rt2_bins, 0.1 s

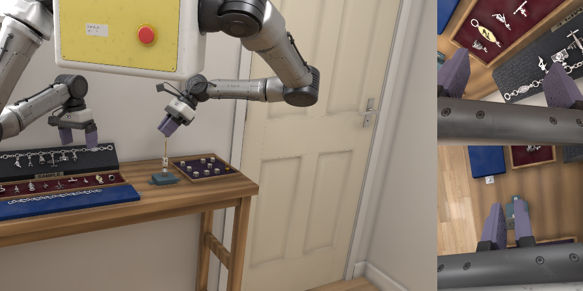R 295 13 179, -42 49 -77, 76 65 0, 14. L 202 258 133, 2 -11 -99, 28 96 -10, 94. Base. Camera -922 -379 567, 93 16 -32, 20 -98 8

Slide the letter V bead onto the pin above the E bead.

0 128 128 127 128 128 128 229 128 128 128 128 128 128 0 128 128 128
